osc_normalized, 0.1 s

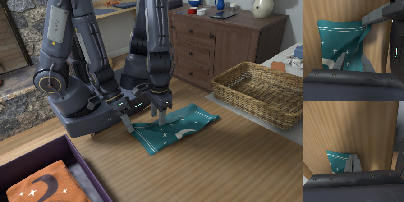R 278 -45 22, 48 7 -88, -88 12 -47, 2. L 328 50 50, -9 -6 -99, -98 17 8, 46. Base. Camera 860 -319 558, -69 46 -55, 60 79 -10

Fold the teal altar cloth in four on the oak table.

[0.000, 0.000, 0.000, 0.000, 0.000, 0.000, 0.95, -0.007, -0.012, -0.055, -0.001, 0.000, 0.001, 0.17, 0.000, 0.000, 0.000]
